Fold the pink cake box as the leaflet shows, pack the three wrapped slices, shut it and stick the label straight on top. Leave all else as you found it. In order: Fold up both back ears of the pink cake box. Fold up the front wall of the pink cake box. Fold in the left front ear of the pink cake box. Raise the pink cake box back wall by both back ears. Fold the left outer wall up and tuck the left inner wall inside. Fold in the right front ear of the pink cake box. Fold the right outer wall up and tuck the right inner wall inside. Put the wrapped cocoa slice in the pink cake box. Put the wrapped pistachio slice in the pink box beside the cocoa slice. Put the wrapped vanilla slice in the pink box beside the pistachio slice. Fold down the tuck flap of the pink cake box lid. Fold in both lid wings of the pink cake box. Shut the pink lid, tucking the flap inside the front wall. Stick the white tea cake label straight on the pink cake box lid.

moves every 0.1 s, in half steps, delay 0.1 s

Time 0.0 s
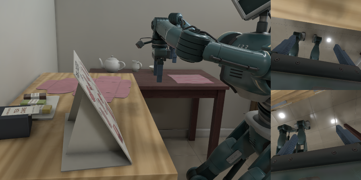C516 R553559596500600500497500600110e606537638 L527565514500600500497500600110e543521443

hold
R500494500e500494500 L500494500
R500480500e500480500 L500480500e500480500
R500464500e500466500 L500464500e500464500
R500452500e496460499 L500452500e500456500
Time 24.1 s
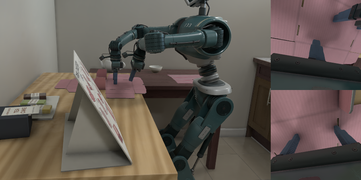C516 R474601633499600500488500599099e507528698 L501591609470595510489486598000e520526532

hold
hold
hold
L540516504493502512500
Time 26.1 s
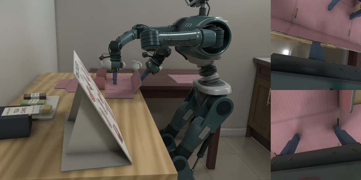C516 R473601633499600500489500599099e507528698 L511591612444582513492479597000e518526537

L431484491526510470500e534490417
L428496492529512467500e532498433
L429510493527514468500
L435524495521514473500
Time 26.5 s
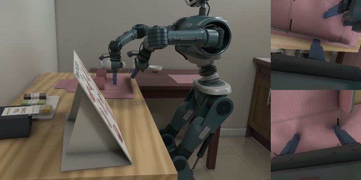C516 R473601633499600500490500599099e507528698 L497588611467588535492461592000e526524519

L445536495513512477500
L457538497506510482500
L465540496503506487500
L474540498500504490500
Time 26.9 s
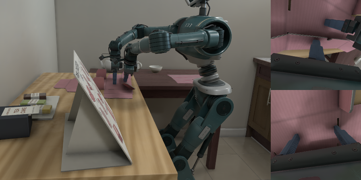C516 R473601633498600500491500600099e507528698 L489594610486588545493454589000e526529520

L480536497
L487524497498500499500
L487524497
hold
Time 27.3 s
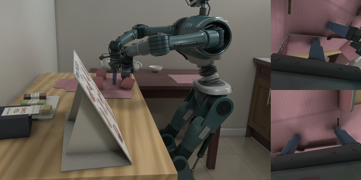C516 R473601633498600500491500600099e507528698 L488596610490589545493454589000e525530521

hold
L502488497499500507500
L524458496496500512500e509460479
L561454500480500512500
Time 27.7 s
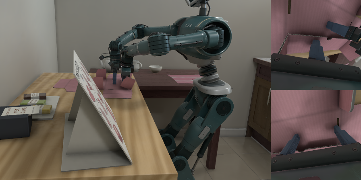C516 R473601633498600500491500600099e507528698 L488595610488589545494454589000e526529520

L590470499464498507500
L581492484461500495500
L554508466465502483500
L527510473478504486500
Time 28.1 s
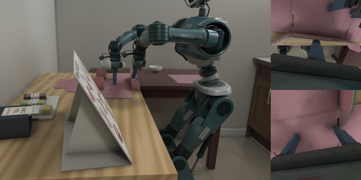C516 R473601633499600500490500599099e507528698 L505588607485596523495476597000e524517524

hold
L498502499
hold
L501502496500500497500
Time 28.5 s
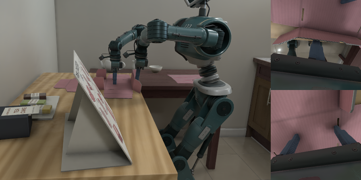C516 R473601633499600500490500599099e507528698 L507589605490598517496483598000e523517524

L509506472498500493500
L517512442497500490500e524498456
L522514426496500489500
L519512426496500489500
